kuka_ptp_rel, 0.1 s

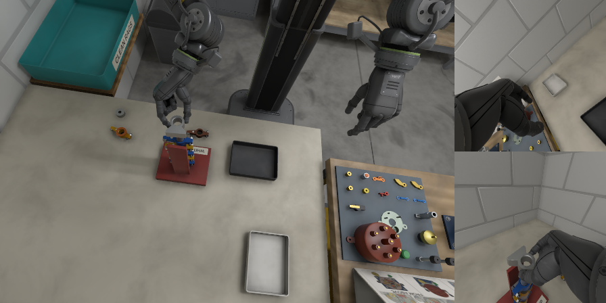R joints 53 70 -69 112 24 -67 130, 562 -361 278, 51 26 -82, 45 -89 0, 15, tips 12 20 104, 12 58 105, 5 37 53, -8 36 47, -18 35 43. L joints 115 15 -120 102 69 -62 96, 543 1 360, 0 0 -100, -100 0 0, 26, tips 12 -13 105, 13 -65 105, 5 -37 62, -9 -34 56, -18 -33 50. Torso joints 859. Base. Camera 823 -266 748, -40 5 -91, -11 99 11

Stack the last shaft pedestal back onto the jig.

R: PTP_REL {A1 -0.72, A2 -0.99, A3 -0.14, A4 -0.31, A5 -1.65, A6 -1.37, A7 2.31}
R: GRIP(0.0)
